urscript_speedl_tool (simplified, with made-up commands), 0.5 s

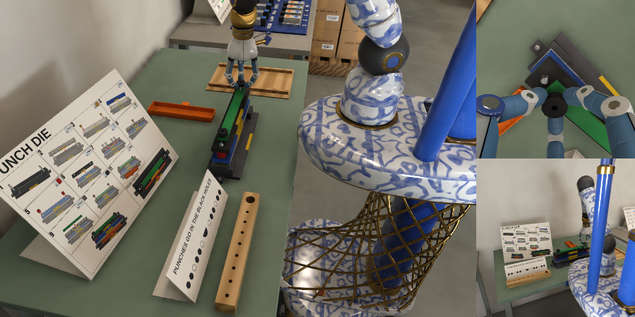R 11 566 993, -2 100 2, 7 2 -100, 21, tips 0 -18 145, 14 9 146, -17 10 146. Base. Camera 1530, 0 66 75, 100 0 0

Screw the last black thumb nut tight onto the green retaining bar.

speedl(in_tool([0.001, 0.001, 0.014, 0.00, 0.01, 0.17]), a=5)
rq_move(245)
set_thumb([0.000, -0.002, 0.001])
set_index([0.002, 0.002, 0.002])
set_middle([-0.002, 0.001, 0.002])
set_base([0.000, 0.000, 0.000])
